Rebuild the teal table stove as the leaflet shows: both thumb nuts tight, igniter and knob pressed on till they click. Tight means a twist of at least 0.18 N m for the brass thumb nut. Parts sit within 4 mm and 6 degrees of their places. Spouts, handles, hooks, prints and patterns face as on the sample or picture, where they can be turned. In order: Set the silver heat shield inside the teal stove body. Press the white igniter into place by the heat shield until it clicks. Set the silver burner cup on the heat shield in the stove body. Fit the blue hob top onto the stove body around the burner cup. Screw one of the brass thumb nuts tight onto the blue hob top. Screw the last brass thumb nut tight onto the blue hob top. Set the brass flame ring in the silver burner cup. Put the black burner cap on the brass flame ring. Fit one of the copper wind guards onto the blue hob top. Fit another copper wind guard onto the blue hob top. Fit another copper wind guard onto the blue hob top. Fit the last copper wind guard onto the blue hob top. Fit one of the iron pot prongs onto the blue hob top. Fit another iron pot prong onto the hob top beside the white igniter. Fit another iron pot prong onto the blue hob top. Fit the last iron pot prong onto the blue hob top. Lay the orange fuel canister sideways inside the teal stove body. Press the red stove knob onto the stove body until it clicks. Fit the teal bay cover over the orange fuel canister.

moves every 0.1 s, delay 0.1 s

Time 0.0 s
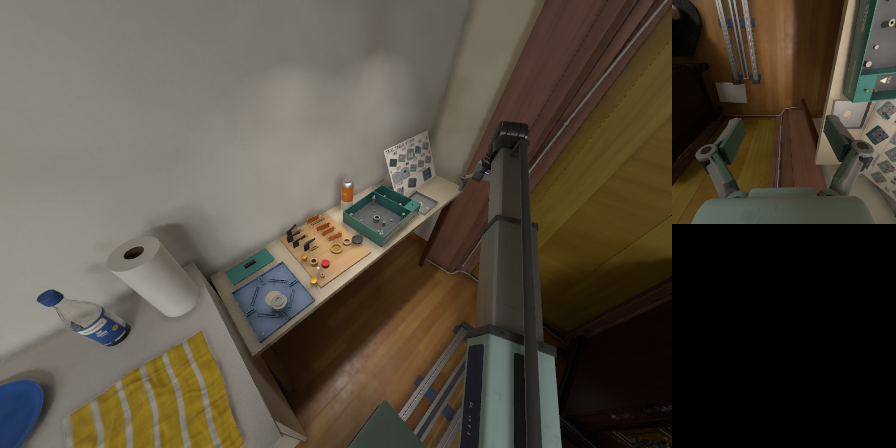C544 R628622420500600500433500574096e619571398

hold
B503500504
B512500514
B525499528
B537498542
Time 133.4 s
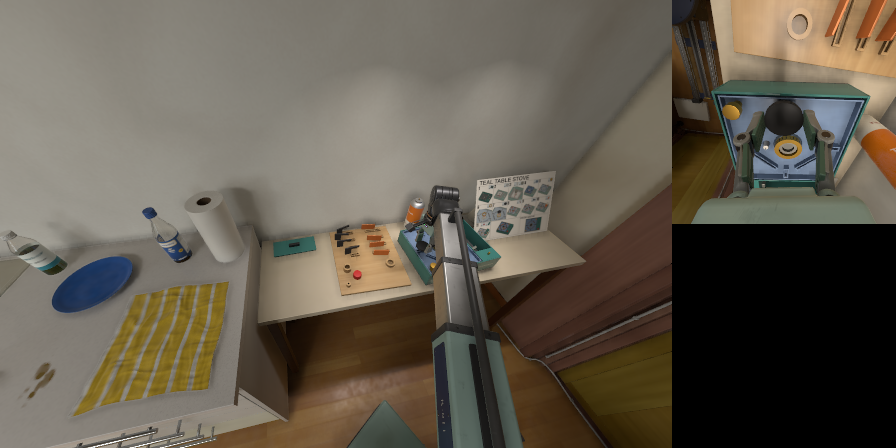C544 R590662399499600500464500593048e584608375

R554509522500492500500
R543511517500494499500
R529511511500496499500
R515508506
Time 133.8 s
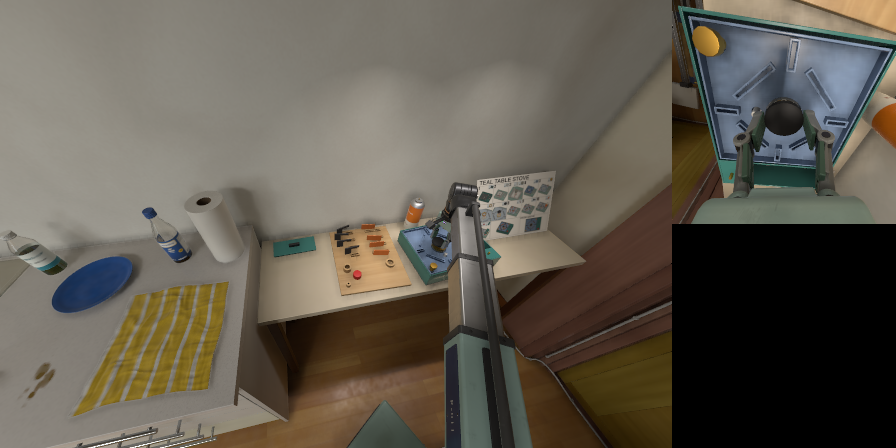C544 R606666406499600500456500590048e599611382

hold
hold
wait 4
R500501500
R500503500
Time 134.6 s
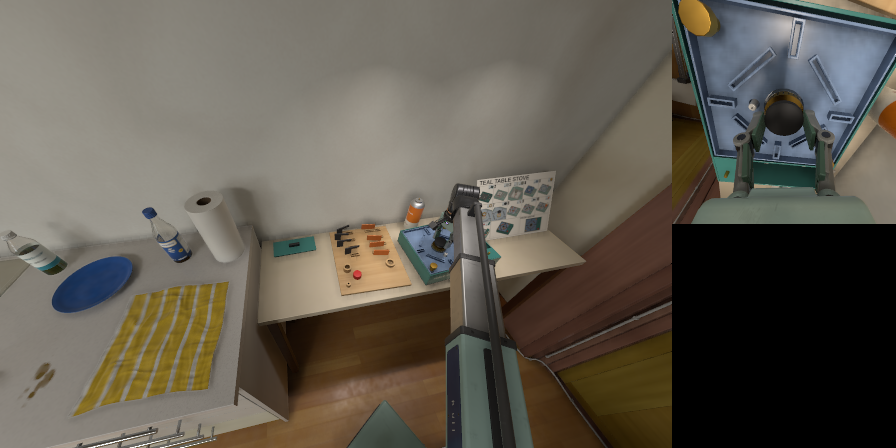C544 R608667406500600500456500590048e600612383

R500504500
R500504500
R500504500
R500504500
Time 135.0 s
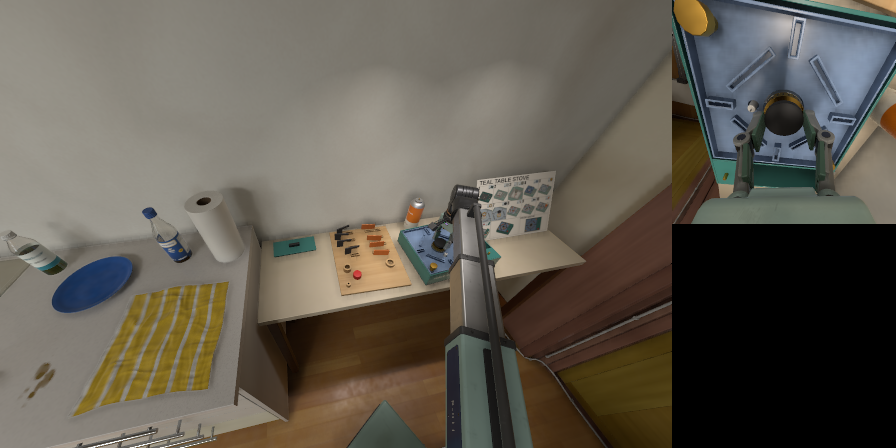C544 R608669406500600500456500590048e600613383

R500504500
R500504500
R500503500
hold
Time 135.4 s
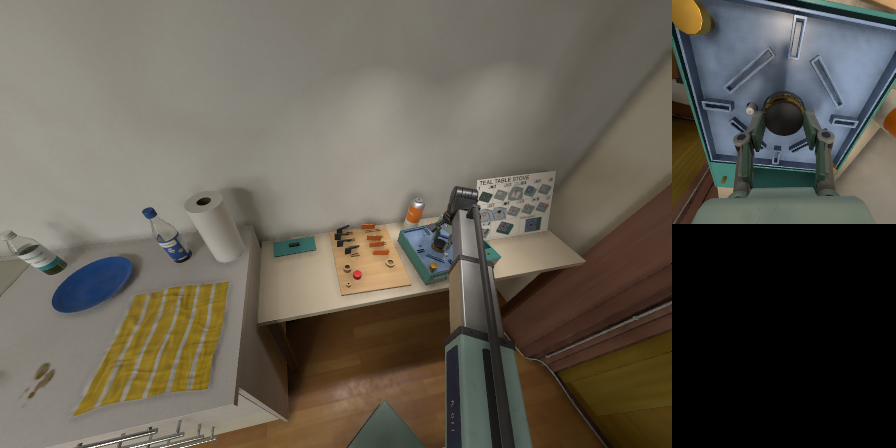C543 R608670406500600500456500590048e600614383

hold
hold
R500500500
hold
hold
hold
R500500500500500500512
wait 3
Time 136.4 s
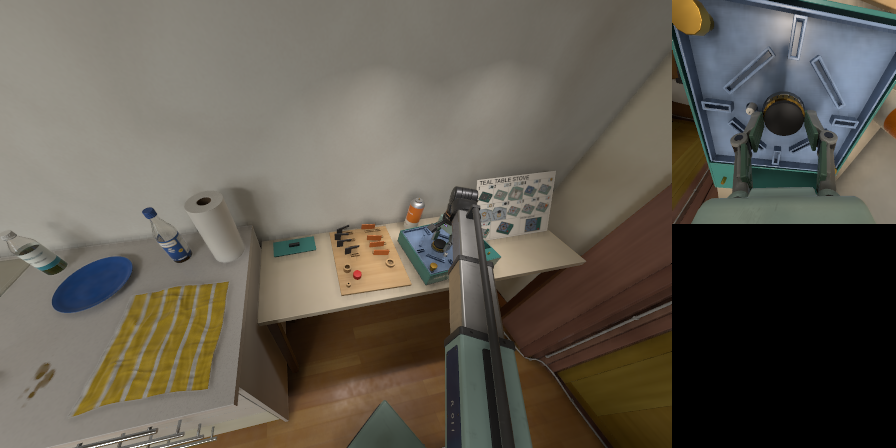C543 R608670406500600500456500590060e600614383

hold
hold
R497495500
R493490501500501500500
R481487503500503500500
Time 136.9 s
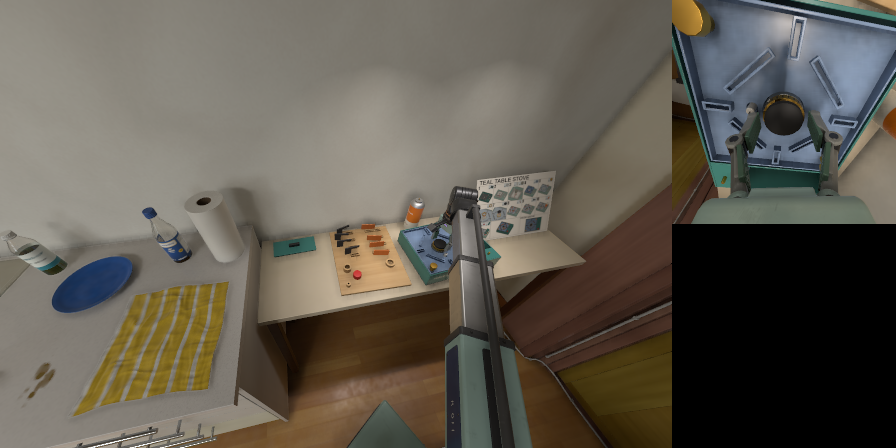C544 R607669406500600500456500590061e599613383

R468489506500505500460
R454492508500507500460
R446495510500508500460
R442497510500509500466
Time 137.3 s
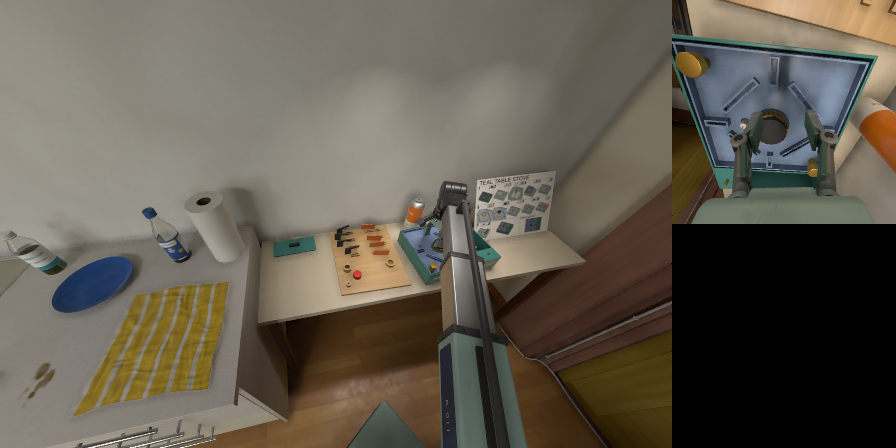C543 R592665409500600500463500593031e587610385

R441499511500509500500
R441500511500509500500
R442501511500509501500
R442503511500509500500
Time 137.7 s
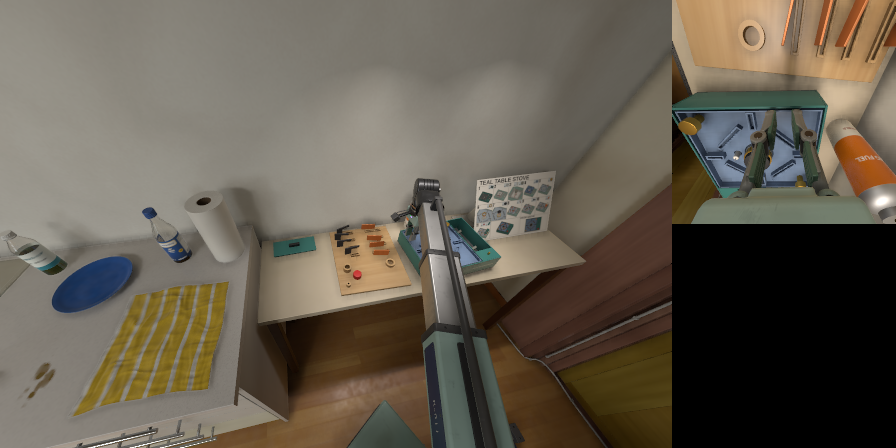C544 R571665413500600500474500597019e568610388

R442505511500509500500
R444509510500509500500
R450512508500508500500
R463516506500506500500
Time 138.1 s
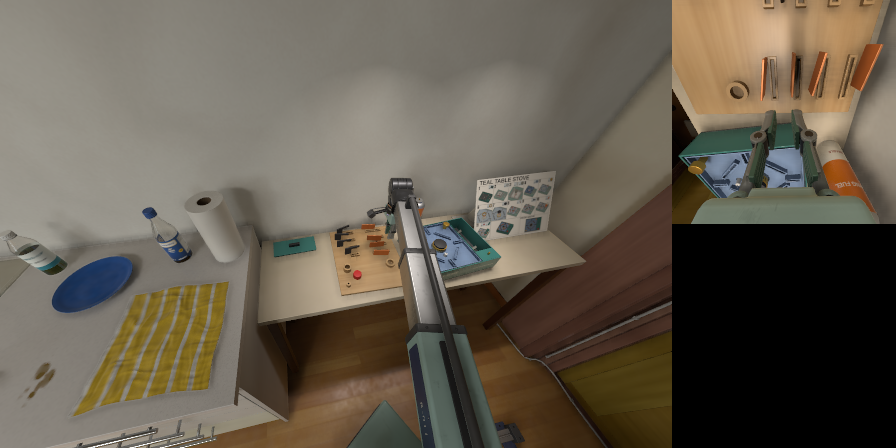C543 R551668416500600500485501599019e550612392

R477517504
R490512502
R497506501
hold
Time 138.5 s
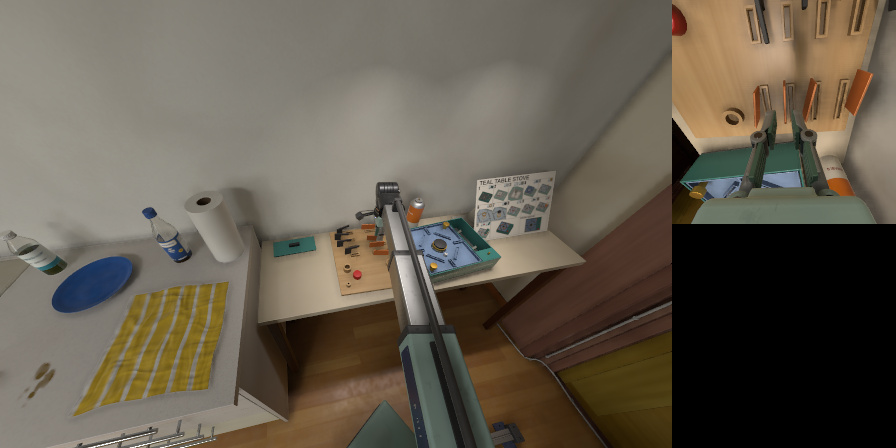C544 R545672417501600499487501599019e545616393

hold
R500500500
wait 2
R500511500501501500500
R500522500
R500529500501501500500
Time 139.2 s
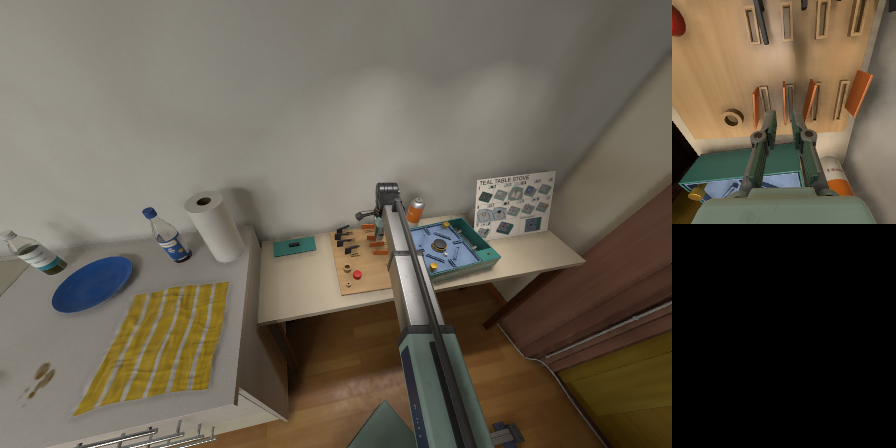C543 R545674417500600500488500599019e545619392

R500527500
R500518500
hold
hold
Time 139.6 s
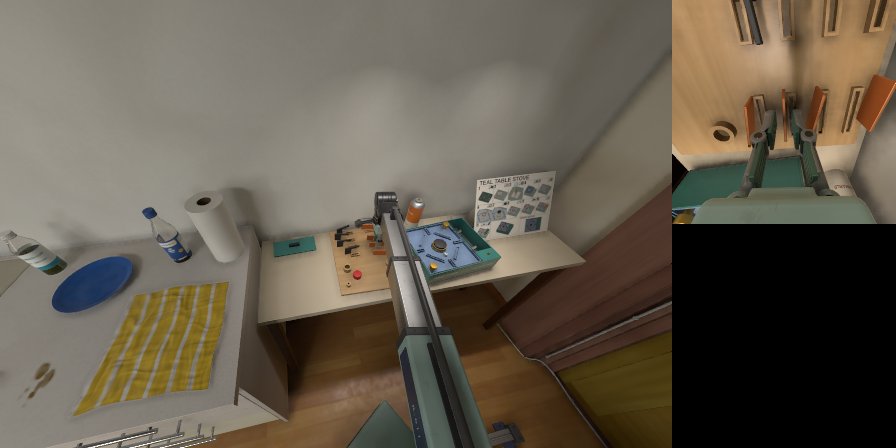C544 R545683417500600501488499599019e545626392

R500500500
R500500500500500500480
hold
hold
hold
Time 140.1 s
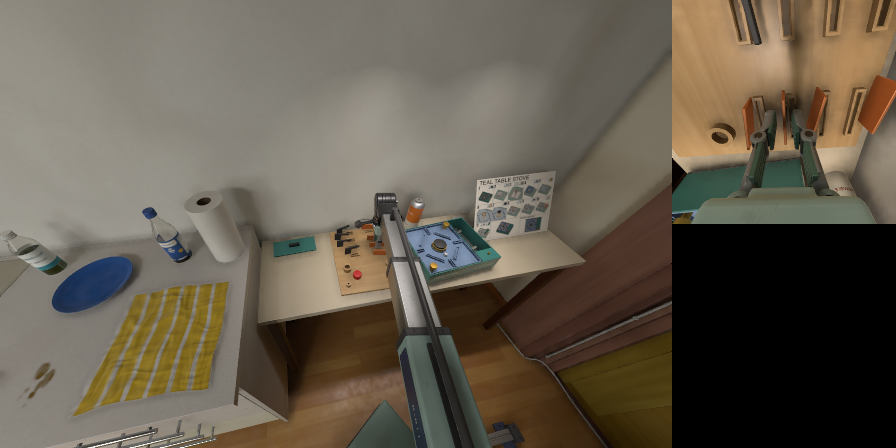C543 R545683417500600501488499599010e545626392

hold
hold
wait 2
R500490500500499500500
R501478500500497500500
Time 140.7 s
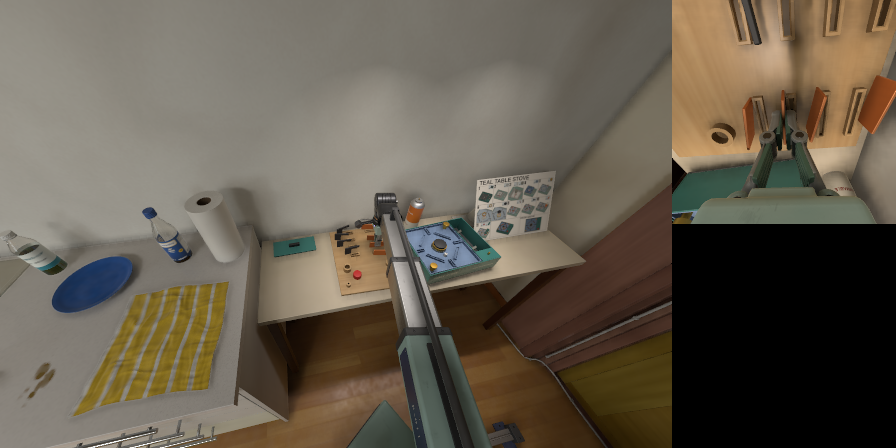C544 R545683417500600501488499599002e545625392

R503465500500491500500
R507458499500484500500
R514458499500481500500
R521463498500480500500
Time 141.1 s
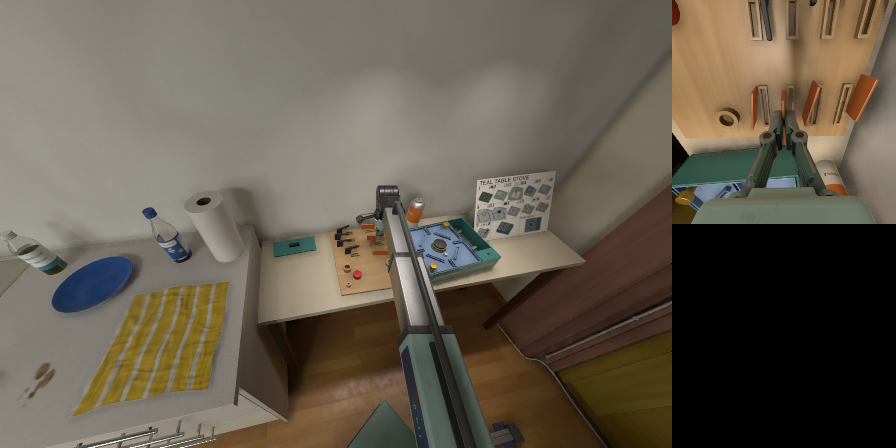C544 R547671417500600501476499597002e547613392

R530472498500480500500
R537480498499479500500
R546489498500477500500
R553496498500475500500
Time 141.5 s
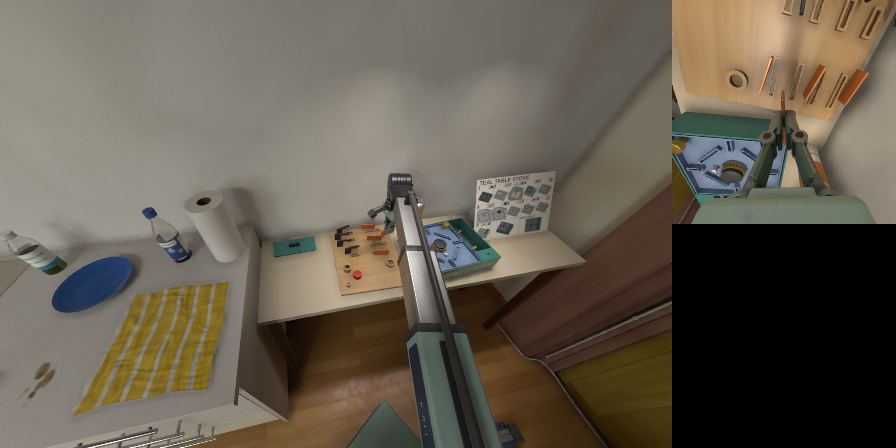C543 R558661417500600501452499588002e559606391

R557503497500474499500
R558507496500473499500
R556510496500473499500
R552511497500475499500
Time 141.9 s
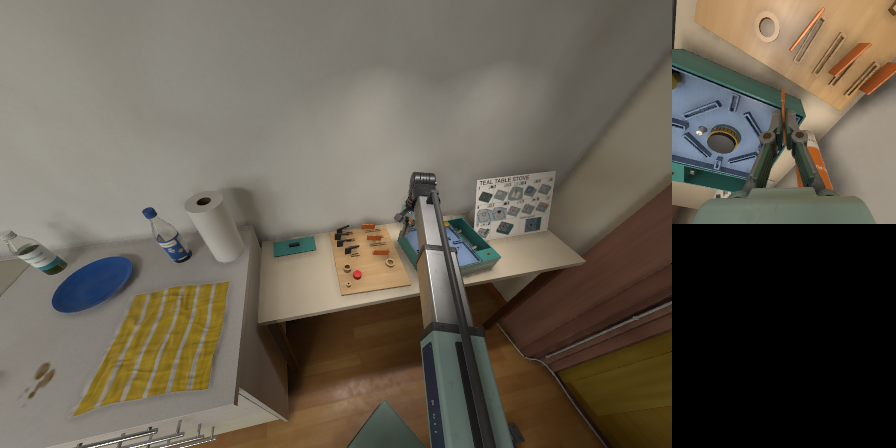C544 R578662415500600501426499568002e576608390

R541512498500481499500
R527512498500488500500
R514508499
R505504499
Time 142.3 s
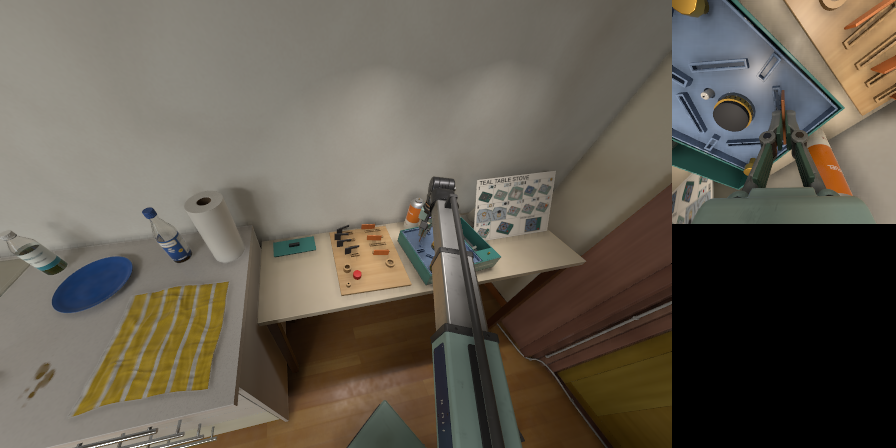C544 R592666415500600501413499550002e587611390

R501501500
R499500500500500499500
R500500500
hold
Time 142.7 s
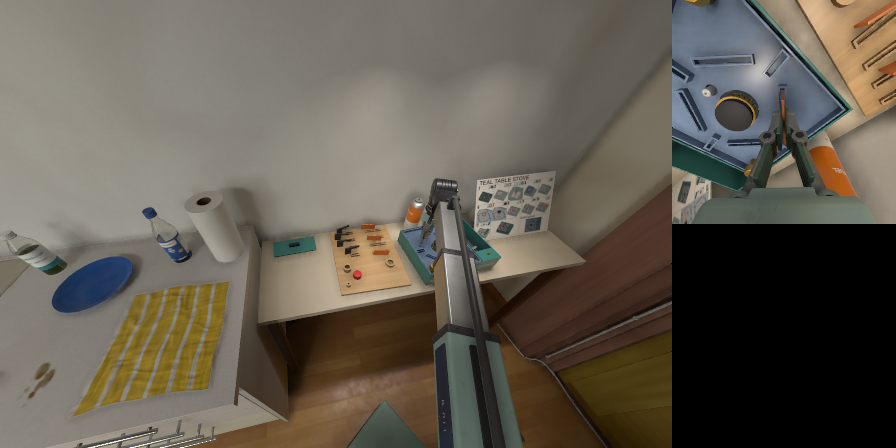C544 R592667415500600501413500549002e586611390

hold
R500501500499500500500
R500503500498500500500
R500504501
R500504501
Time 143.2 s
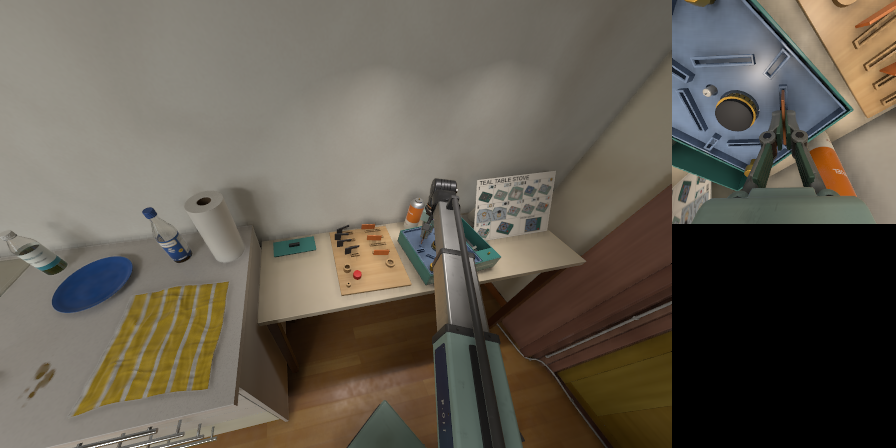C544 R593667415500600500413501549002e587612391

R500504500
R500505500
R500505500
R500506500
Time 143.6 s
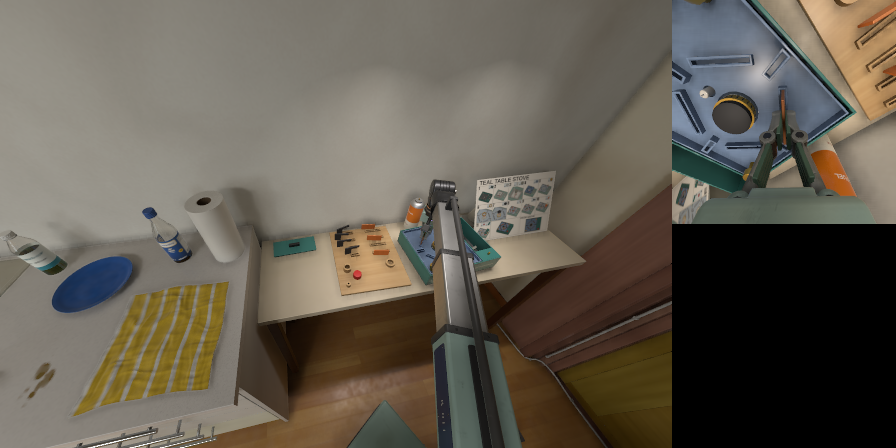C544 R593669415501600499413501549002e587614391

R500505500
hold
hold
R500502500499500501500
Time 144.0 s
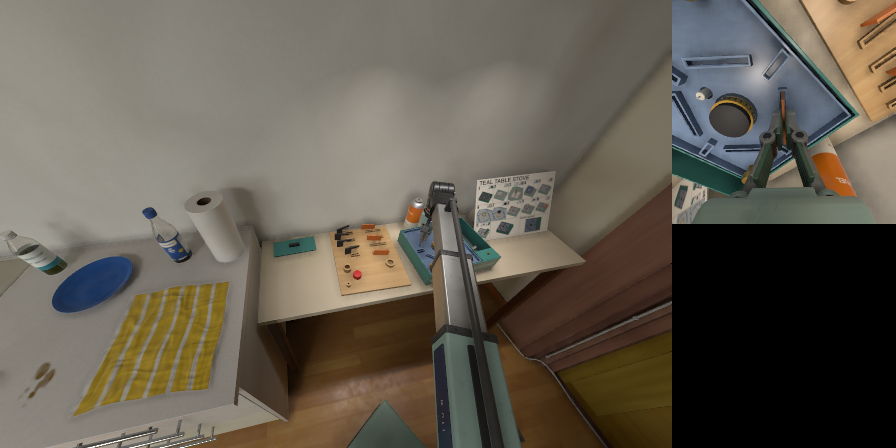C543 R593670415501600500413501549002e586615391

hold
hold
R500500500500500500500
hold
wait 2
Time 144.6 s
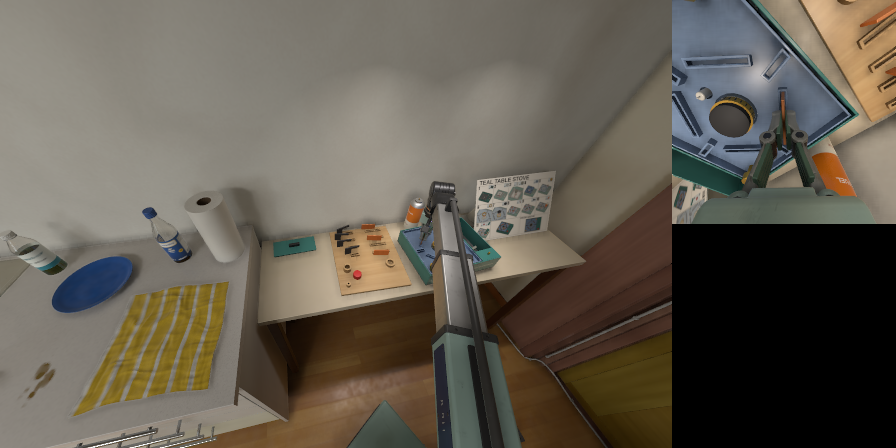C543 R593670415500600499413501549002e587614391

R500500500500500500510
R500500500500500500509
hold
hold
hold
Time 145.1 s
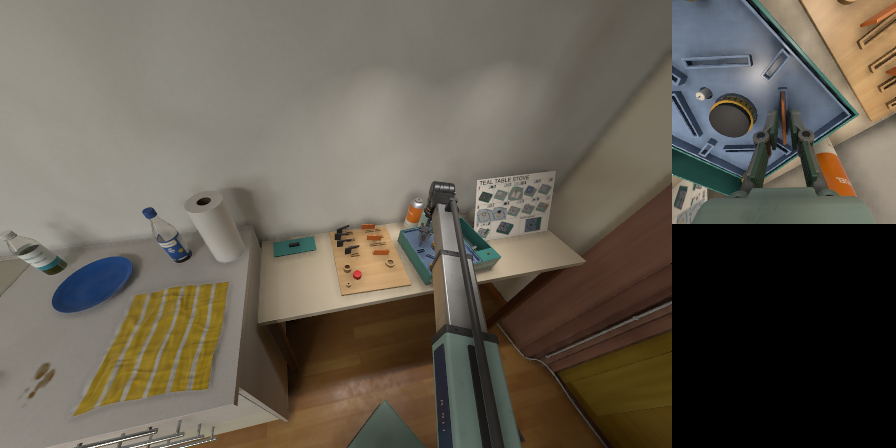C544 R593670415500600499413501549015e587615391

hold
hold
R500492500
R499484500499500500500
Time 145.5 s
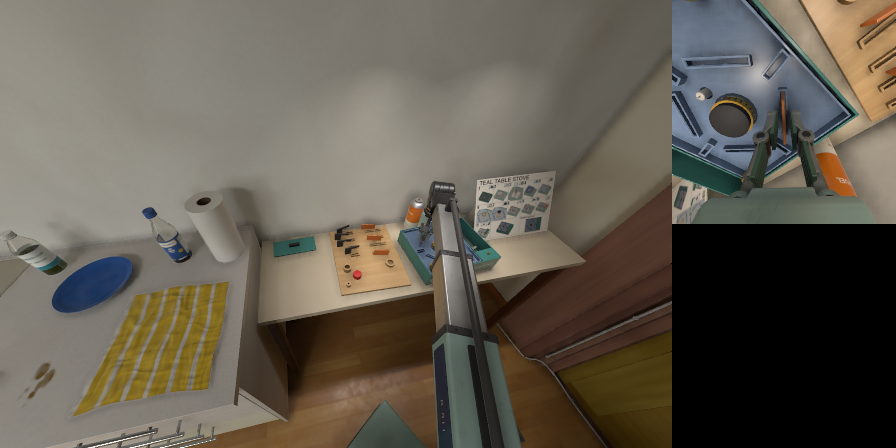C544 R593670415500600499413501549015e587614391

R494481499499504500500
R487484497500509500500
R473491494500518500500
R461496492500527500505
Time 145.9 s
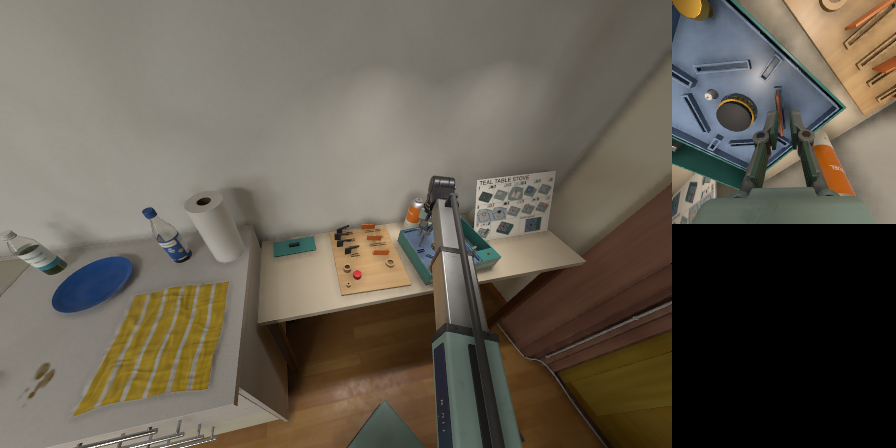C543 R588664414500600499419501558015e583609390

R450502490500535500500
R446506489501539500500
R444509488501540500500
R444510488500539500500
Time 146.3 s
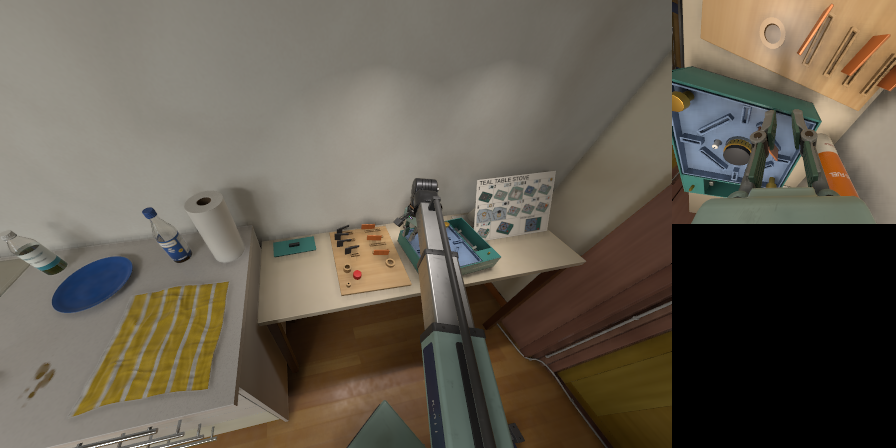C543 R570665410500600500452500588020e567610386

R445512489500538500500
R450513490500536500500
R462514493500528500500
R475513495500518500500
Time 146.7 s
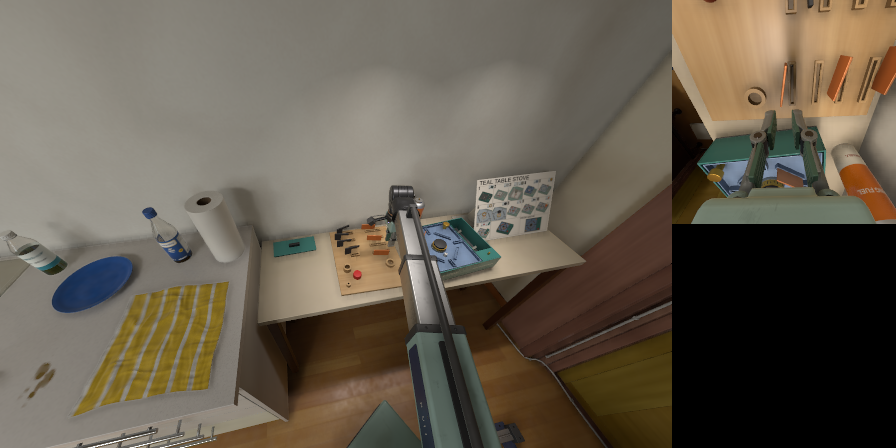C543 R552670406500600499493501600020e551614382

R488509497
hold
R499501500
hold
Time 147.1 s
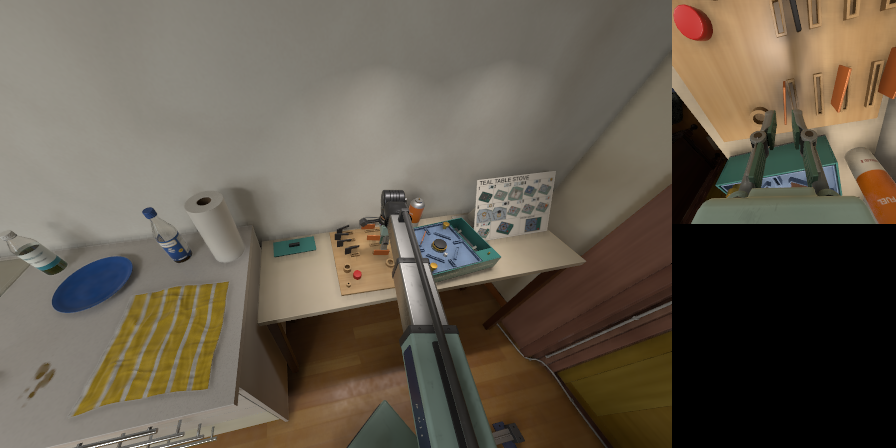C544 R549672406500600499501501600020e548616381

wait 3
R500511500501500500500
R500522500
R500530500
R500528500
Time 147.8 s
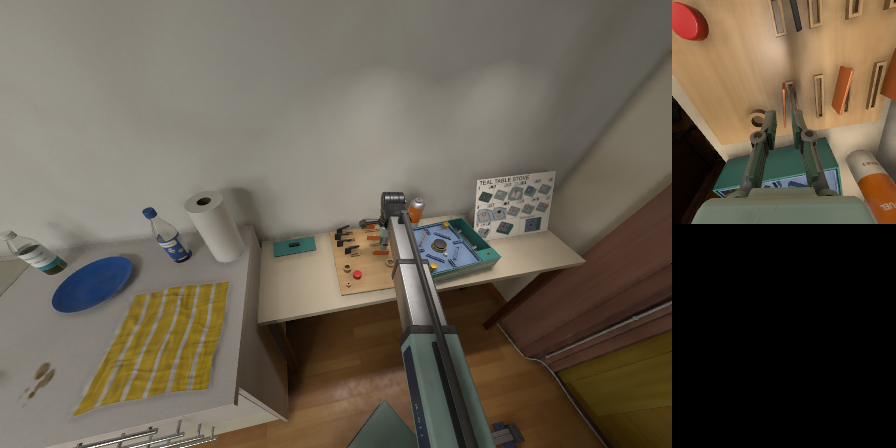C543 R549677406500600500501500600020e548622381

R500519500
hold
hold
hold
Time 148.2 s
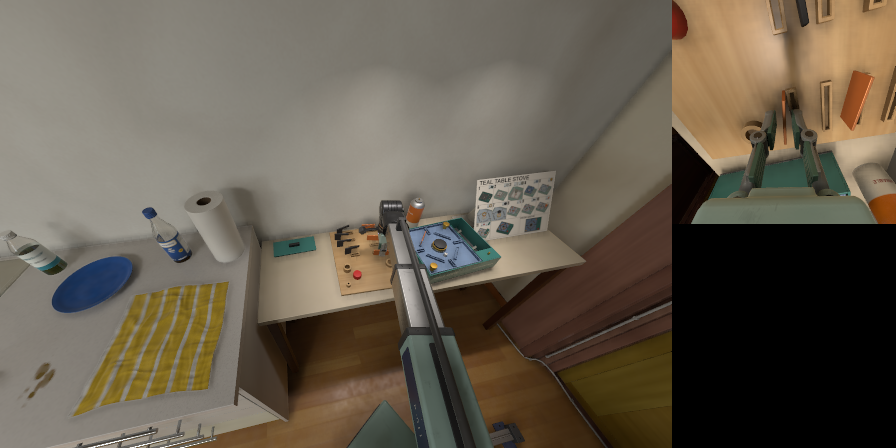C543 R549683406500600500501500600020e548626381

R500500500500500500480
hold
hold
hold
hold
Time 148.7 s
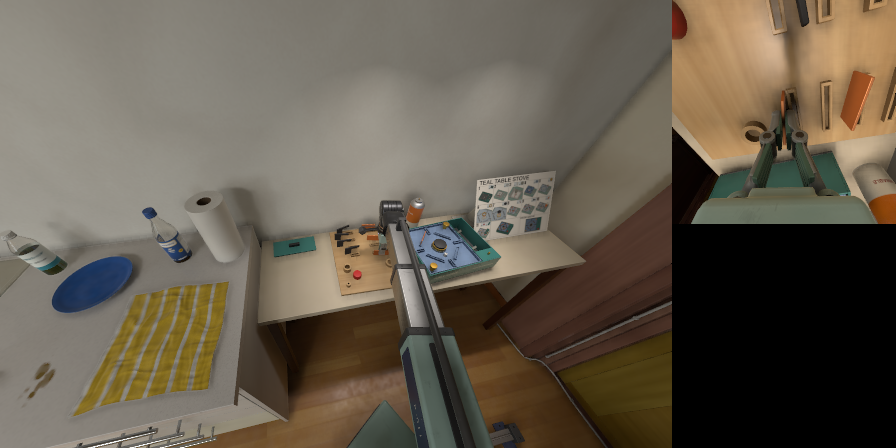C544 R549683406500600500501500600003e548626381

hold
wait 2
R500489500500501500500
R501477500500502500500
R504463499500505500500
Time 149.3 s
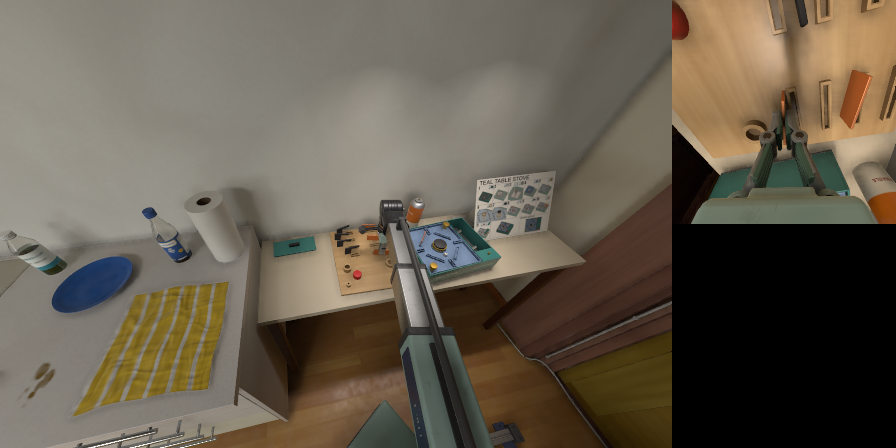C544 R549680406500600500502500600002e548623381

R510456497500508500500
R519455494500511500500
R528460491500512500500
R537469489500512500500
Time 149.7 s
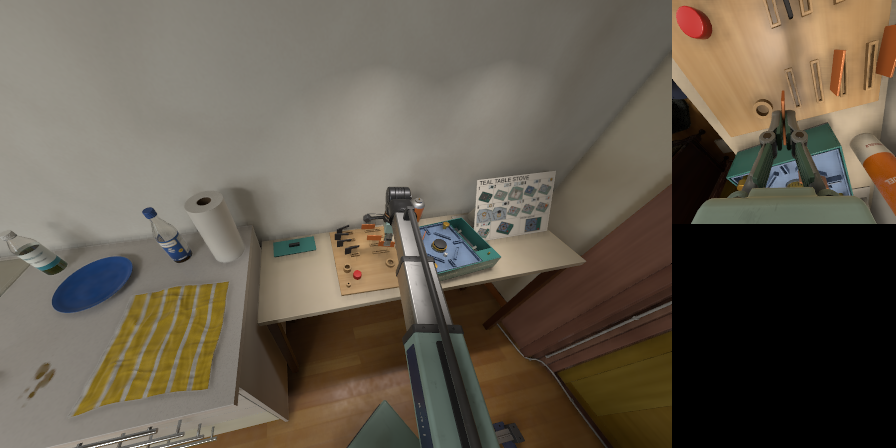C543 R555664404500600500513500599002e553610379

R544478488500511500500
R551488485499512500500
R556496484499513500500
R560501482499514500500
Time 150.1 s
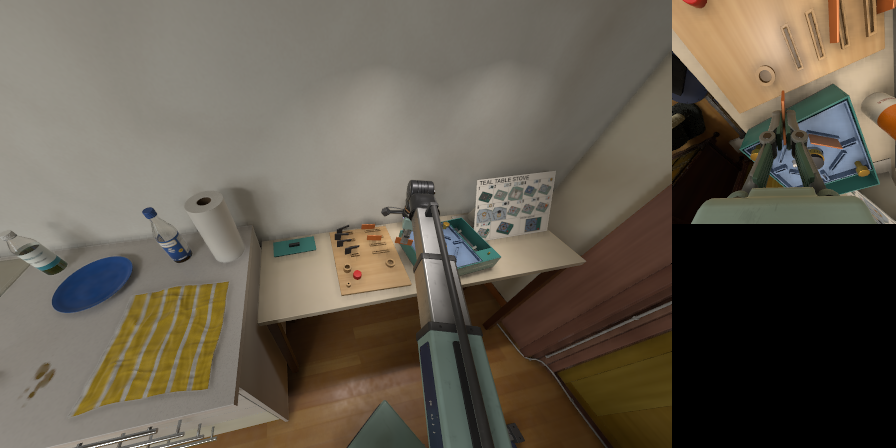C544 R572659399500600500528500596002e568605375

R560505482500514499500
R558509482500513499500
R553514484500512499500
R540518488500510500500
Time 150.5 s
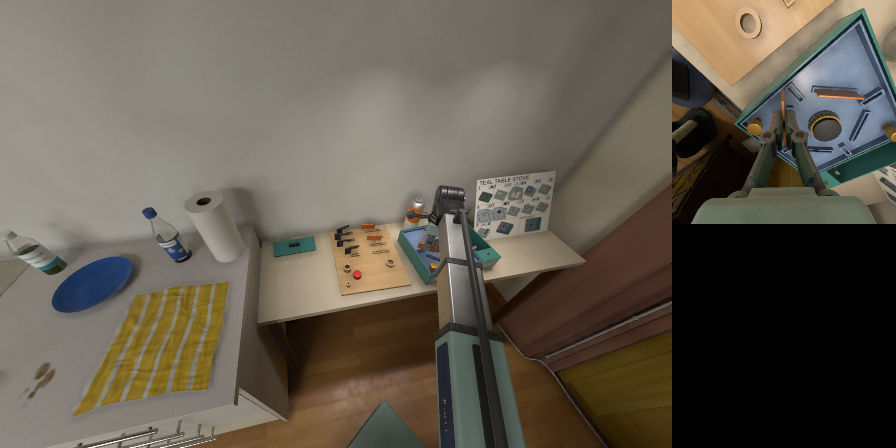C543 R593662393500600500544500590002e586607369

R525519493500507500500
R511514497
hold
hold
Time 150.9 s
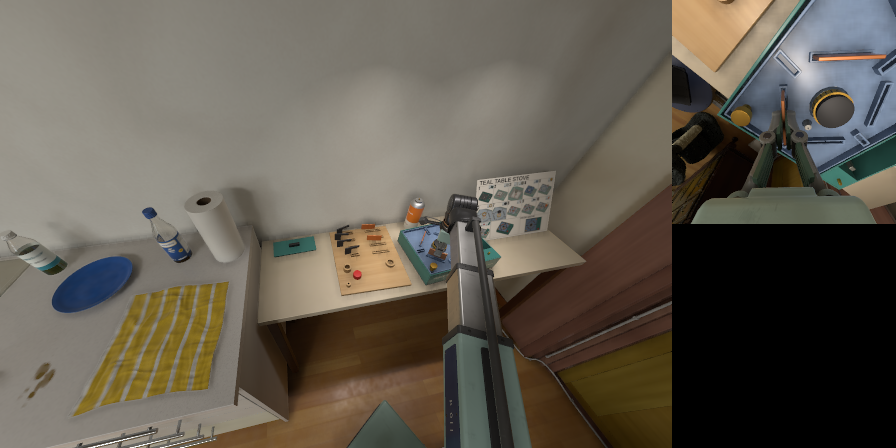C544 R599667391500600500549500587002e592612367

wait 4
R500501500
R499502500500500499500
R499503500
R499504500
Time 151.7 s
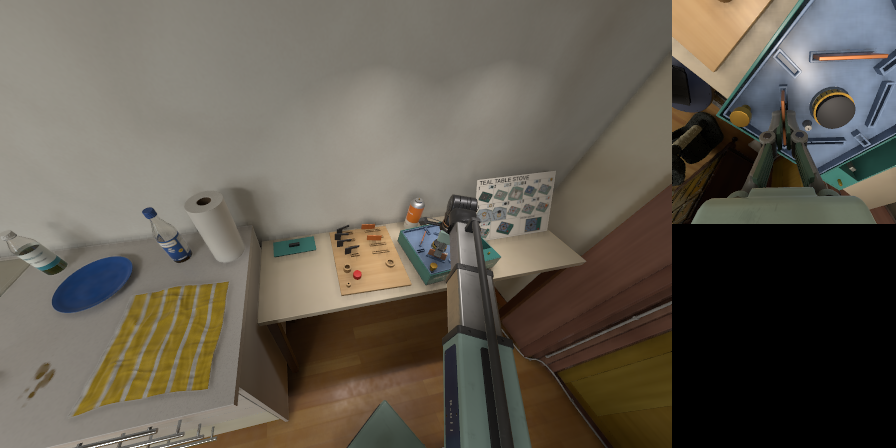C544 R599667391500600500549500587002e591612367

R500505500
R500506500
R500506500
R500505500
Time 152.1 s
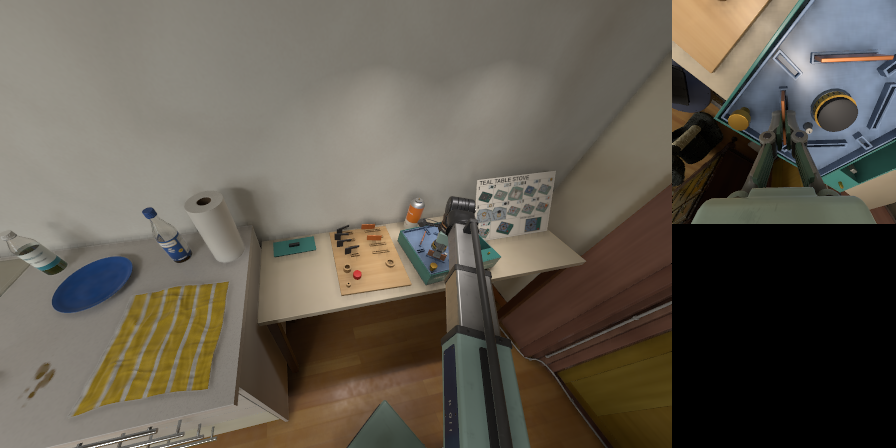C544 R599669391501600500549500587002e591614367

R500504500
hold
hold
hold
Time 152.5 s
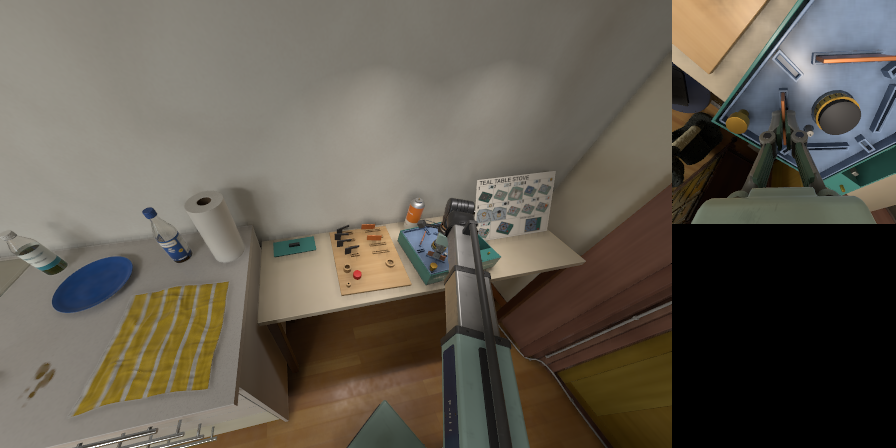C543 R599670391501600500549500587002e591615367

R500500500
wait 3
R500500500500500500510
R500500500500500500509
hold
hold
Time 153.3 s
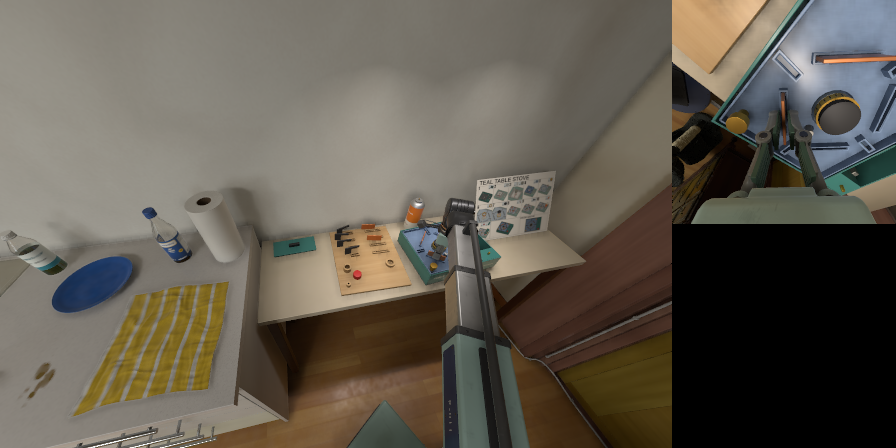C544 R599670391501600500549500587014e591615367

hold
hold
hold
hold
